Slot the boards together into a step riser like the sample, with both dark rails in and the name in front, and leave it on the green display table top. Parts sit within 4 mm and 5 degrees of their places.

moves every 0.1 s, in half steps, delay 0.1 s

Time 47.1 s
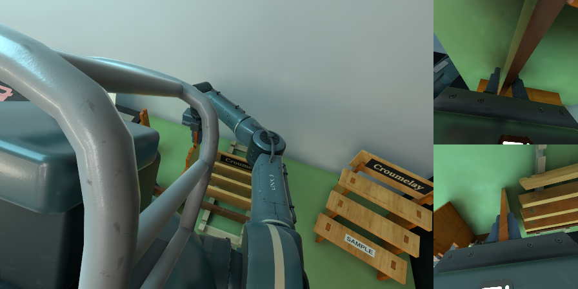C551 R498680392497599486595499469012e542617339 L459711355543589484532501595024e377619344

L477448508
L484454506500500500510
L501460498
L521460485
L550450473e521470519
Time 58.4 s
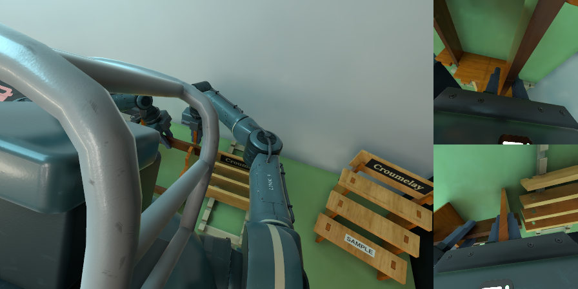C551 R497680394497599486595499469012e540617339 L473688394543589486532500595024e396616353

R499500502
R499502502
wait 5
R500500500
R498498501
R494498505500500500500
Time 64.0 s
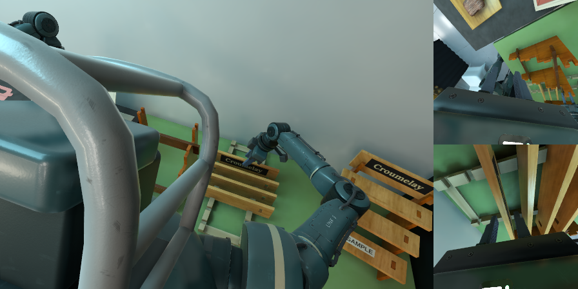C551 R548696384469595509469499405034e589626310 L399636387511593466586508550034e366593336

R491532503
R491530503
R491526502
R493520502
R498510501
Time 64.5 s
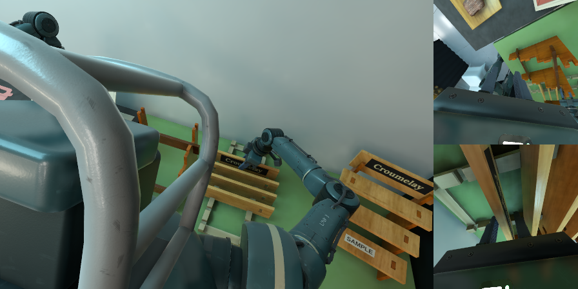C551 R545703385469595509469499405034e586630311 L399636387511593466586508550034e366593336

hold
hold
R500500500500500500466
hold
hold
hold
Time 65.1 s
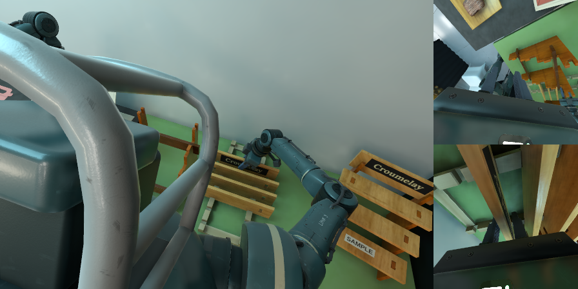C551 R545704385469595509469499405021e585631312 L399636387511593466586508550034e366593336

hold
hold
R500496500
R500482500
R499462502
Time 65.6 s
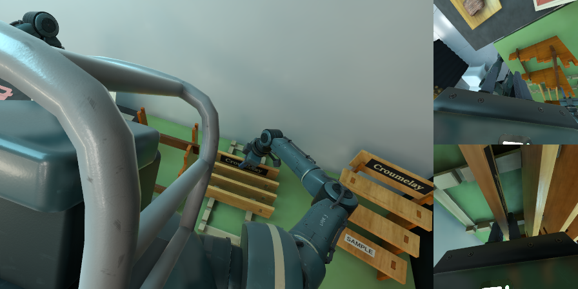C551 R545703385469595509469499405011e585630311 L399636387511593466586508550034e366593336

R494446505
R488440511
R479440521500498500500e494472521
R471442527
R468446530
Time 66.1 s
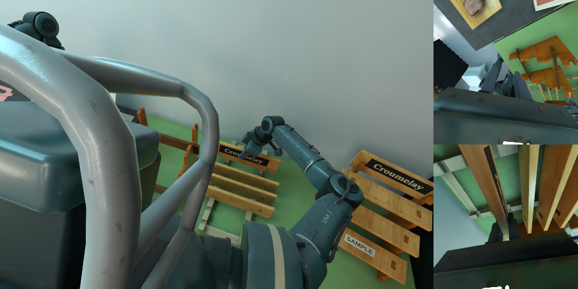C551 R542690388469595509470499405011e586625313 L399636387510593466586509550034e366593336

R466450529
R469462526
R473474519
R486486511
hold
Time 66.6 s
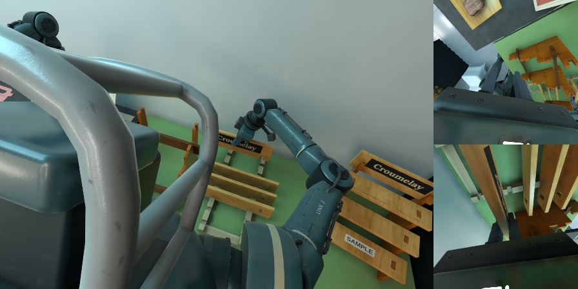C551 R534679395469595509470499405011e580621321 L398636387511593466586508550034e366593336

hold
hold
hold
R480486513
R458468523
R431448534
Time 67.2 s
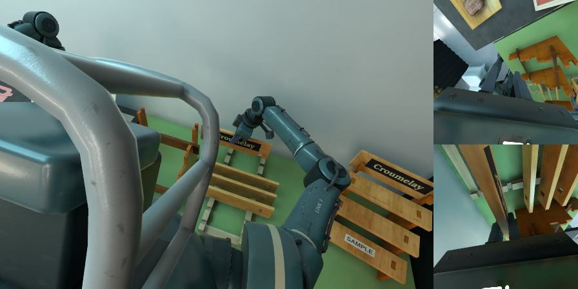C551 R531677396469595509470499405011e579621322 L399636387510593466586509550034e366593336

R418436538
R409428538e432460546
R409426533500498500500e427454543
R405426530
R403428525
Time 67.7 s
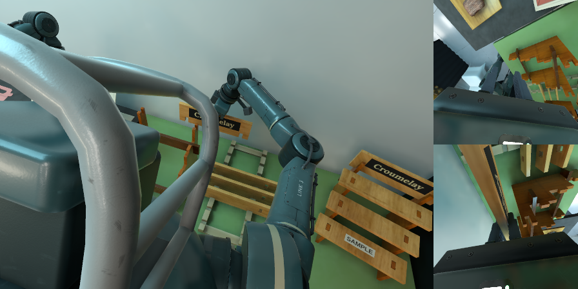C551 R506658407469595508471499404011e557610336 L399636387510593466586509550034e366593336

R399436518
R393446510
R386462497
R389480488
R409498483e443490502
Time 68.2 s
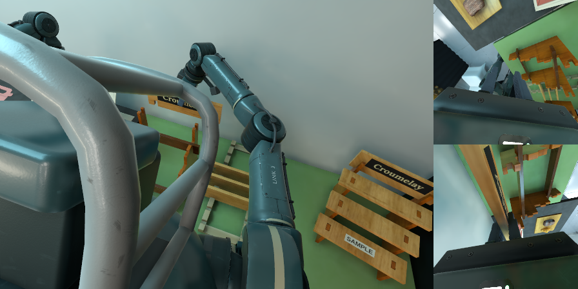C551 R479646409469595509471499404011e537603340 L399636387510593466586509550034e366593336

R434510482 L500500500
R466520488
R489524495
R500516500
hold
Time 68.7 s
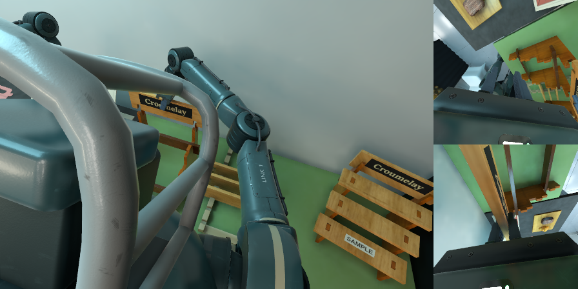C551 R467650406469595509471500404011e528604340 L398636387511593466586508550034e366593336

hold
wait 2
R500508500
R500518500
R500524500
R502522501
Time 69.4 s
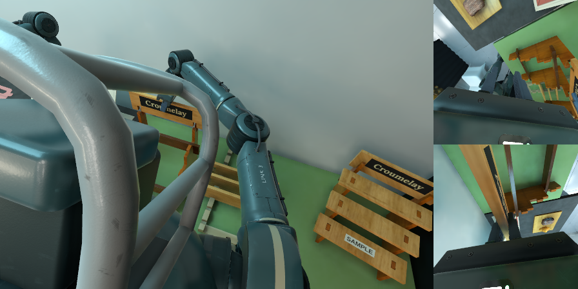C551 R467652406469595509471499404011e528605340 L398636387511593466586508550034e366593336

R500524500
R500526500
R500528500
R500528500
R500526500
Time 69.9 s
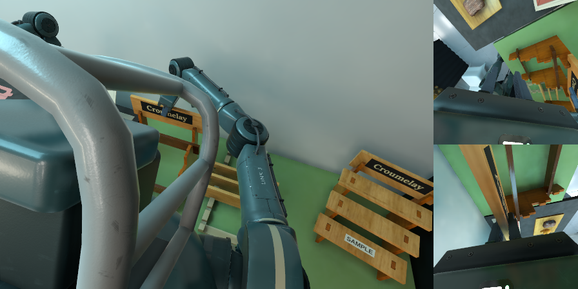C551 R468658406469595509471500404011e529609340 L398636387511593466586508550034e366593336

R500526500
R500522500
R500518500
R500512500
R500508500
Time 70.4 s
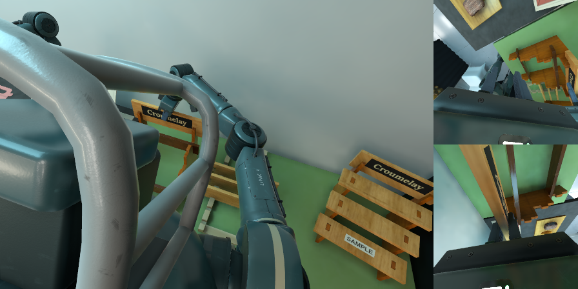C551 R467663406469595509471499404011e528611340 L398636387511593466586508550034e366593336

hold
hold
hold
R500500500
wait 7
R500500500500500500512
hold
hold
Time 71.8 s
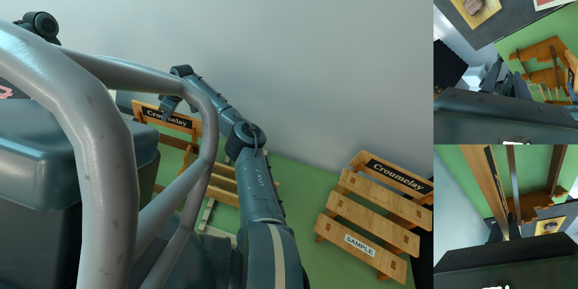C551 R467663406469595509471499404016e528612340 L398636387511593466586508550034e366593336

hold
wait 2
R509474497 L522502504501502502500
R519448493 L547502510
R527432493 L576502517503506509500
R532434491500500500510 L594502522504510514500
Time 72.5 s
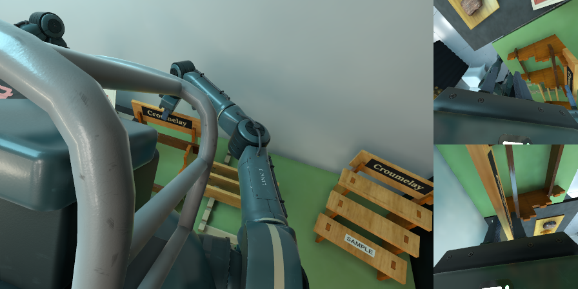C551 R470656405469595509471500404023e533608340 L405636388509594466587510549034e371592341

R556440488 L601504524504510514500e577484548
R584454484499500498500 L604504523504508514500
R606476480497500497500e593488484 L608500522505508512500
R620498477497500497500 L606502521505510512500
R623520479497500495500 L600502522504510514500
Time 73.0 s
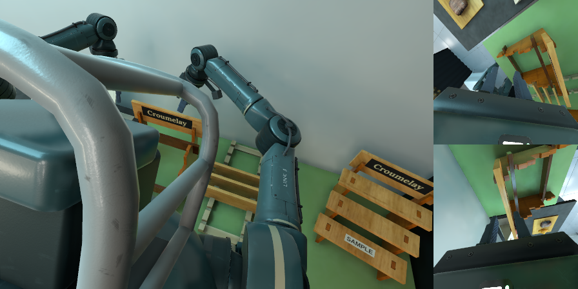C551 R491644401471595508470499404033e555604337 L433637395493595470589519541034e395590352

R621534480496500493500 L594502522504508514500
R616546481497502491500 L574500518503506509500
R612554481497502491500e565516463 L549500511
R608566482497500491500 L522500504502502501500
R605572484497500491500 L506502502
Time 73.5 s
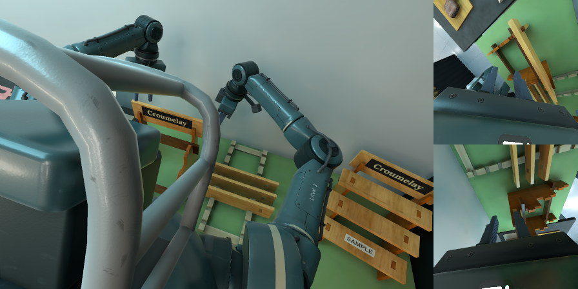C551 R523656395478597506470499405033e575610327 L453637399483595473589526537034e415589356

R601580484495502488500
R598582488495502488500
R600582488495502488500
R602578489496502486500
R602574489496502484500e516514480
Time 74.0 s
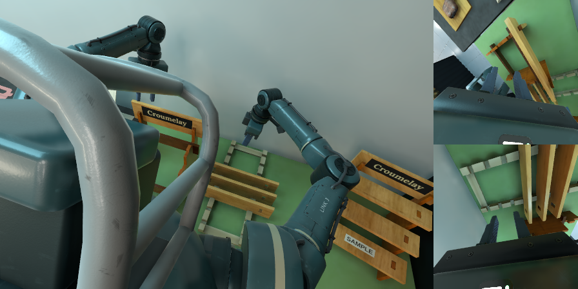C551 R550677391488599502468498405033e582618319 L453637399483595474590526536034e415590356

R598566488496502484500e513510485
R578550490496502486500
R554536493497502489500
R528516498
R509504498
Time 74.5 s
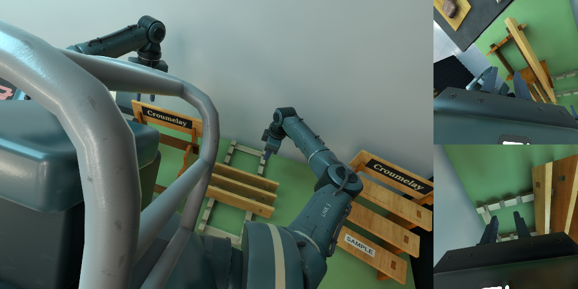C551 R570691389499600499467499406033e584620317 L453637399483595474590526536034e415590356

hold
hold
hold
B495505501
B487512502
B477520504
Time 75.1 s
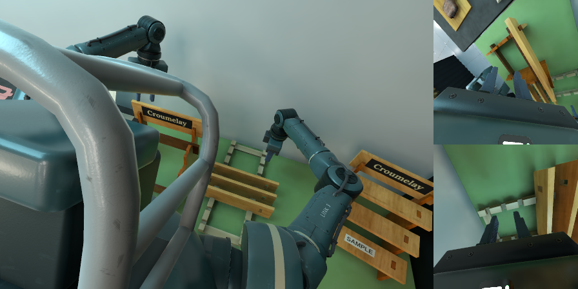C551 R570692388499600499467499406033e583620316 L453637399483595473589526536034e414590355

R494496498501500498500 B471526506
B467529506
B467529506
R502500501 B470527505
B477522505
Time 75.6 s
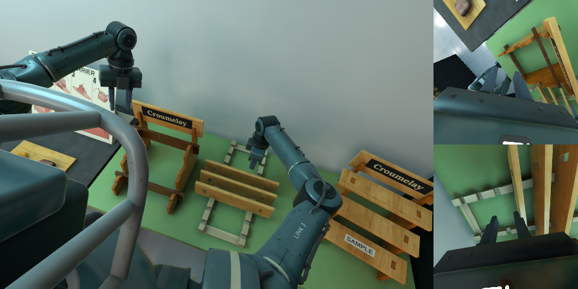C551 R552691377500600499468499405033e567621306 L434637385484595473589526538034e397590341

B485514503
B494505501
hold
hold
hold
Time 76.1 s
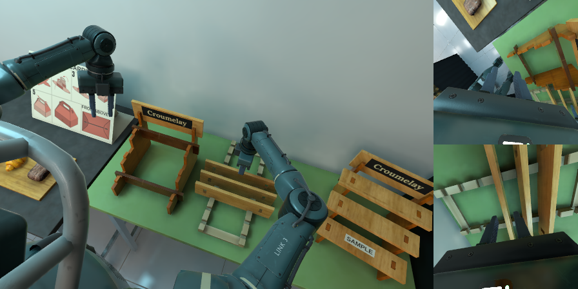C551 R543691371500600499469499405033e559620300 L425637379484595473588526539034e388590334

hold
hold
hold
R500516500
R498530499
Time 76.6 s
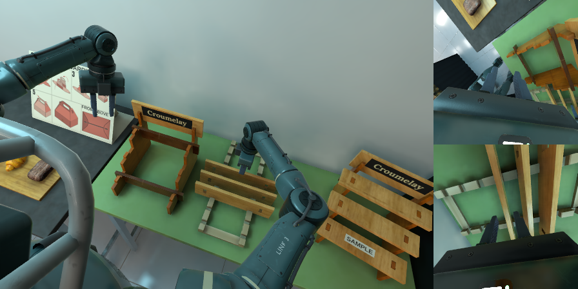C551 R544691372500600499469499405033e559620300 L426637379484595473588526539034e389590334

R497538497
R496540499
R498542499
R500540500
R500532500
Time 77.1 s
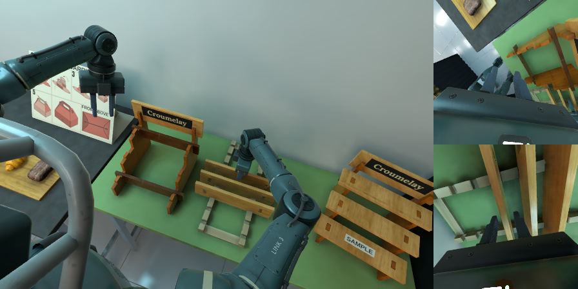C551 R543702371500600499469499405033e556626301 L425637379484595473588526539034e388590334

R498524499
R500512500
R500504500
hold
R500500500500500500466
hold
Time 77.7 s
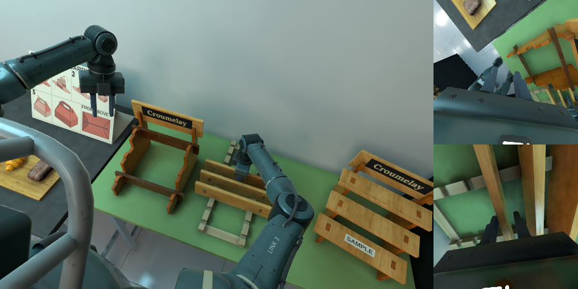C551 R543707371500600499469499405033e554628302 L425637379484595473588526539034e388590334

hold
hold
hold
hold
R500496500
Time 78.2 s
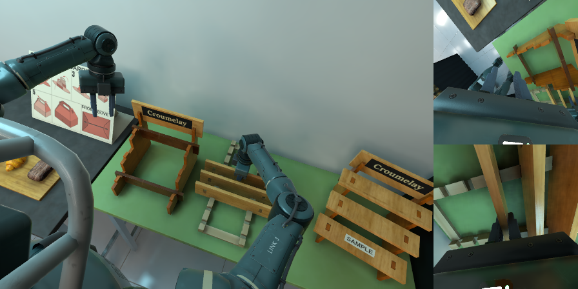C551 R543707371500600499469499405011e554628302 L425637379484595473588526539034e388590334

R500478500
R500456500
R499442498502500499500
R496434493504500499500
R492430485509500497500e539464476
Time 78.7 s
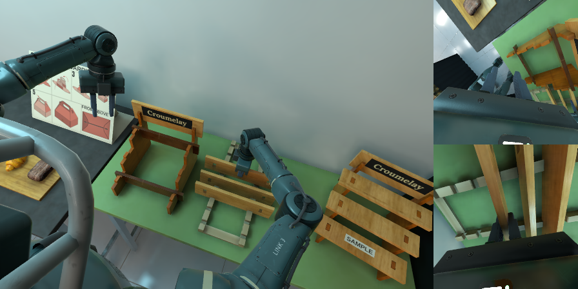C551 R543695371501600501469501405011e559623299 L425637379484595473588526539034e388590334

R487430480514500496500e543462467
R485440479514500496500e537470467
R488454484511500497500
R494476492
R498492499
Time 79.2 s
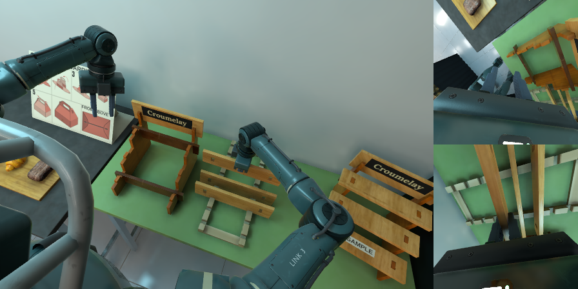C551 R540682366504599511470512406011e567616293 L425637379484595473588526539034e388590334

hold
hold
R500498500
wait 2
R488476492509500497500
R474450484518500495500
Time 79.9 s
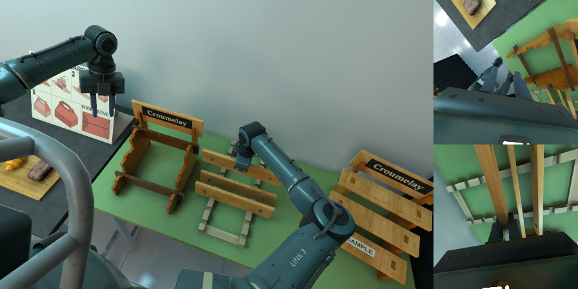C551 R540681366504599512469513406011e567616292 L425637379484595473588526539034e388590334

R452426477530500492500
R437420479537500488500
R421432491544498486500
R408454506546498485500
R395478523549500483500
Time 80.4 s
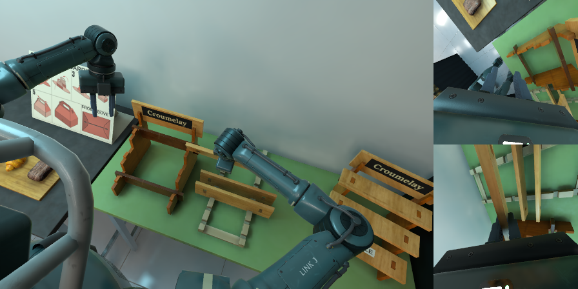C551 R521663363516587548474550417011e570612289 L425637379484595473588526539034e389590334

R385492534553500483500e434524574
R380504543555498483500
R381508548557498484500
R385512549558500482500
R387514550558500482500e374550558
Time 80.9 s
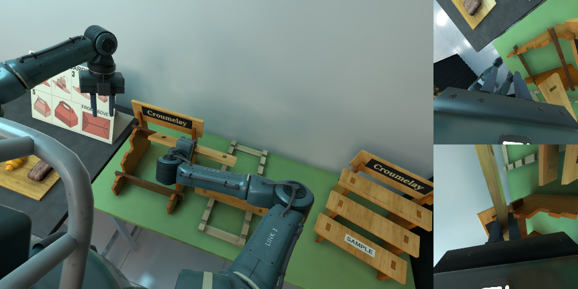C551 R490664374527548583486588454011e546624309 L425637379484595473588526539034e388590334

R388516552558500482500e365548545
R395518552556498481500e364548528
R417522546544498484500e384544511
R444524540533500489500e410534500
R478526531517500493500
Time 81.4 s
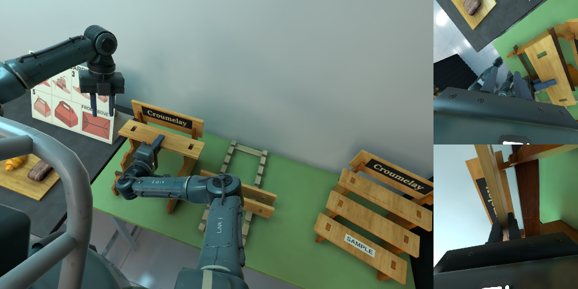C551 R466668386529506595499600494011e518633315 L425637379484595473588526539034e388590334

R499526525
R510518516
hold
hold
hold
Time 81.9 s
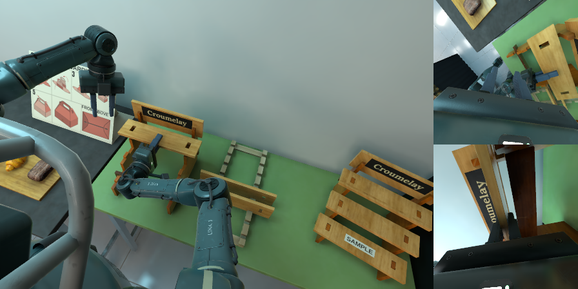C551 R465672390529501596501600499011e511637315 L425637379484595473588526539034e388590334

hold
hold
R500498500502500501500
hold
R500500500
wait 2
R501502502
R504504507
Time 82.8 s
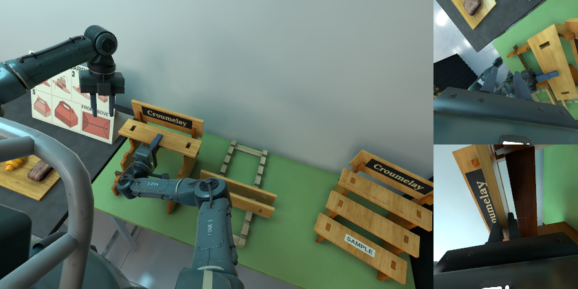C551 R465672390529500596501600500011e511637315 L425637379484595473588526539034e388590334

R502504507
hold
R500502500
R500504500
R500504500
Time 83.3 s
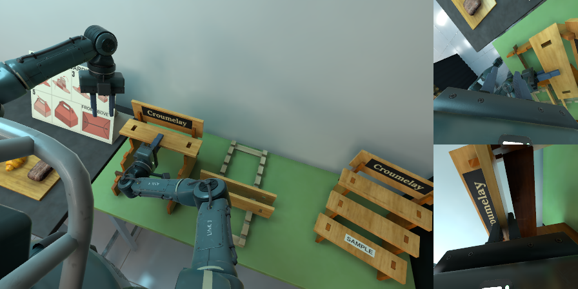C551 R465673391529500596500600500011e511638314 L425637379484595473588526539034e388590334

R500504500
R500506500
R500506500
R500508500
R500512500
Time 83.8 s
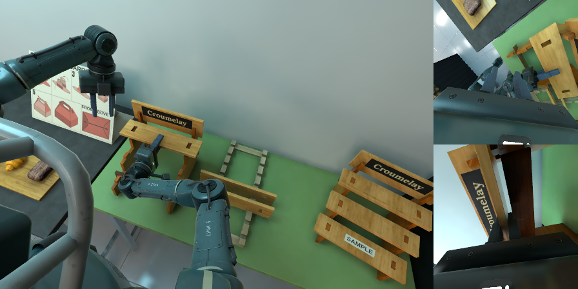C551 R465674391530500596501600500011e510638314 L425637379484595473588526539034e388590334

R500512500
R500512500
hold
R500506500
hold
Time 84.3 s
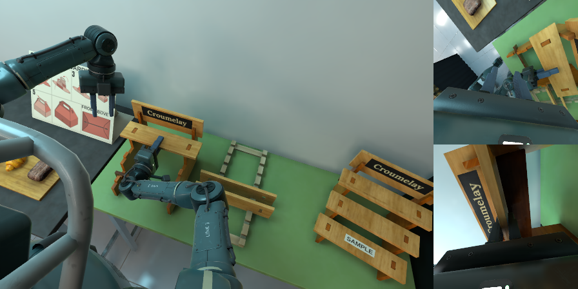C551 R465676391529500596501600500011e509640313 L425637379484595473588526539034e388590334

hold
R500500500500500500500
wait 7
R500500500500500500512
hold
hold
hold
hold
hold
R492500477
